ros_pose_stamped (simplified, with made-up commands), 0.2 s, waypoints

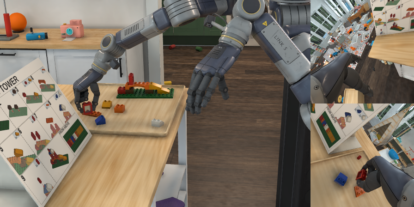R 627 -180 47, 0 0 -100, 99 15 0, 13, tips 15 27 124, 16 67 125, 7 44 68, -9 40 60, -21 40 54. L 369 345 231, 0 0 -100, -91 -42 0, 96, tips 15 12 123, 21 -106 124, 4 -106 125, -13 -107 122, -28 -104 102. Base. Camera 714 1312 617, -20 -91 -36, -97 23 -4
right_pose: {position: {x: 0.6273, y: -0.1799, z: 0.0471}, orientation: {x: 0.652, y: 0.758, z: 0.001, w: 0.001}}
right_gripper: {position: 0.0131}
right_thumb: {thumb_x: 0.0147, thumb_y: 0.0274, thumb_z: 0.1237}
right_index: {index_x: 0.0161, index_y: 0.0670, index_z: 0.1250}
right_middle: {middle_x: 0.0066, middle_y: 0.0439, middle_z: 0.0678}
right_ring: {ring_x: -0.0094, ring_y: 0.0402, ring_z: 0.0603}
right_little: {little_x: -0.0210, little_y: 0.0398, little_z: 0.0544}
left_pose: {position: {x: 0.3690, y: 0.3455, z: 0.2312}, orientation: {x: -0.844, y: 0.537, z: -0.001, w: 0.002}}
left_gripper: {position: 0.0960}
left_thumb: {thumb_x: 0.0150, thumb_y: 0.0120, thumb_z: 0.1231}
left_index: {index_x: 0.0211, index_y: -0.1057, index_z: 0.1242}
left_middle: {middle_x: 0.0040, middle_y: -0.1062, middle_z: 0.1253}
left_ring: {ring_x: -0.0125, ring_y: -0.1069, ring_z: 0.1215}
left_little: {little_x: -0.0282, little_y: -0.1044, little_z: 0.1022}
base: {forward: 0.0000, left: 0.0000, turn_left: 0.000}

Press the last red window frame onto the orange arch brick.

right_pose: {position: {x: 0.5985, y: -0.2032, z: 0.0767}, orientation: {x: 0.604, y: 0.797, z: 0.000, w: -0.001}}
right_gripper: {position: 0.0000}
right_thumb: {thumb_x: 0.0193, thumb_y: 0.0623, thumb_z: 0.1085}
right_index: {index_x: 0.0213, index_y: 0.0318, index_z: 0.1089}
right_middle: {middle_x: 0.0066, middle_y: 0.0439, middle_z: 0.0652}
right_ring: {ring_x: -0.0104, ring_y: 0.0403, ring_z: 0.0583}
right_little: {little_x: -0.0208, little_y: 0.0400, little_z: 0.0531}
left_pose: {position: {x: 0.3688, y: 0.3454, z: 0.2313}, orientation: {x: -0.844, y: 0.537, z: -0.001, w: 0.002}}
